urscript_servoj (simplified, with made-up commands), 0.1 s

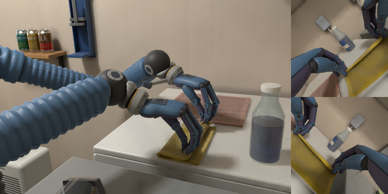R joints 90 15 -82 92 -155 70 -105, 878 164 40, 40 12 -91, 90 15 42, 0, tips 14 30 144, 23 44 143, 6 46 142, -10 42 138. L joints 55 49 -33 104 41 -58 29, 878 346 40, 41 -12 -91, -90 14 -42, 0, tips 14 -32 144, 24 -44 143, 5 -47 143, -10 -42 138. Torso joints 239. Camera 1053 -429 371, -41 86 -31, 91 42 -5
right: servoj([1.5727, 0.2628, -1.4396, 1.5987, -2.7099, 1.2139, -1.8333])
right: rq_move(255)
right: set_thumb([0.014, 0.030, 0.144])
right: set_index([0.023, 0.044, 0.143])
right: set_middle([0.006, 0.046, 0.142])
right: set_ring([-0.010, 0.042, 0.138])
left: servoj([0.9677, 0.8486, -0.5752, 1.8095, 0.7197, -1.0205, 0.5008])
left: rq_move(255)
left: set_thumb([0.014, -0.032, 0.144])
left: set_index([0.024, -0.044, 0.143])
left: set_middle([0.005, -0.047, 0.143])
left: set_ring([-0.010, -0.042, 0.138])
set_torso([0.239])

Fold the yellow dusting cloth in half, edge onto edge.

right: servoj([1.5632, 0.2612, -1.4455, 1.5867, -2.7217, 1.1994, -1.8287])
right: set_thumb([0.016, 0.043, 0.143])
right: set_index([0.021, 0.036, 0.139])
right: set_middle([0.006, 0.042, 0.140])
left: servoj([0.9587, 0.8415, -0.5778, 1.7962, 0.7090, -1.0043, 0.4974])
left: set_thumb([0.016, -0.046, 0.143])
left: set_index([0.022, -0.037, 0.139])
left: set_middle([0.005, -0.043, 0.140])
